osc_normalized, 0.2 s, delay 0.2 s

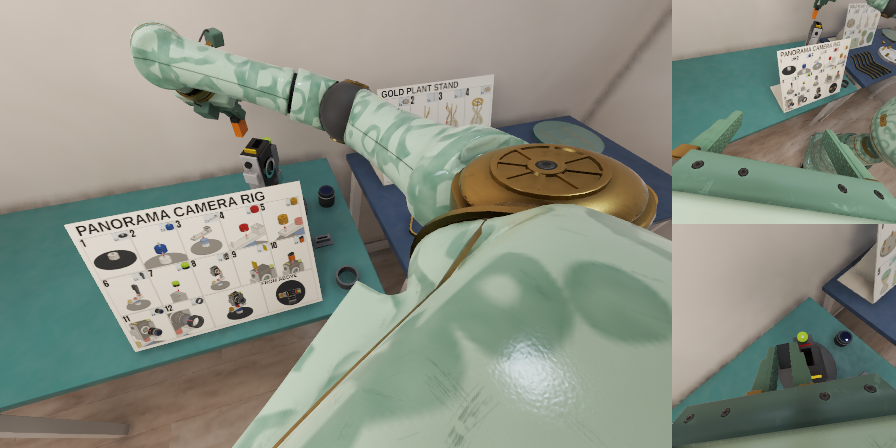R 617 -396 321, 26 -60 -76, -92 -39 -2, 17. L 490 311 411, 23 -72 -65, -96 -29 -2, 110. Base. Head -54 50. Camera 94 -62 621, 37 -52 -77, -81 -58 0

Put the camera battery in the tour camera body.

[0.000, 0.000, 0.000, 0.000, 0.000, 0.000, 1.00, 0.000, 0.000, 0.000, 0.000, 0.000, 0.000, -1.00, 0.000, 0.000, 0.000, 0.000, 0.000]
